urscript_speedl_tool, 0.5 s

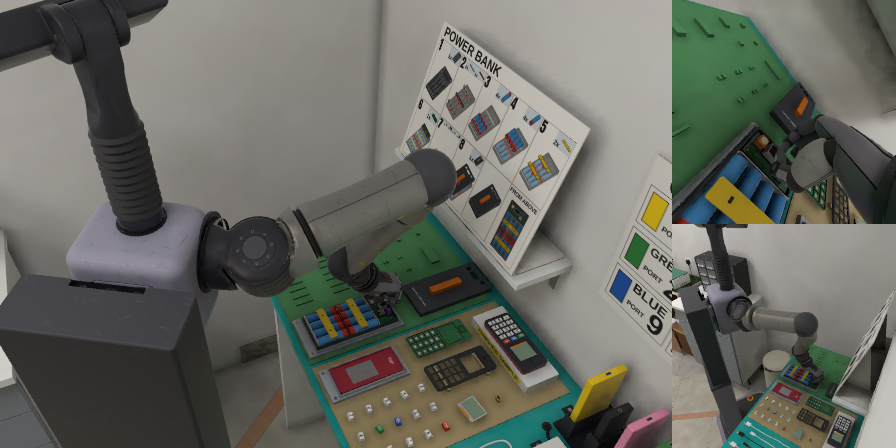R 99 1020 870, 0 100 0, 91 0 40, 0, tips 14 34 90, 16 43 91, 5 37 61, -9 34 54. Base. Camera 1052, 0 67 74, 100 0 0

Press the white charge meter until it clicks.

speedl(in_tool([-0.001, -0.001, 0.024, 0.00, 0.00, 0.00]), a=5)
rq_move(254)
set_thumb([0.003, 0.023, -0.013])
set_index([0.004, -0.020, -0.013])
set_middle([0.000, 0.000, -0.007])
set_ring([0.000, 0.002, -0.006])
set_base([0.000, 0.000, 0.000])
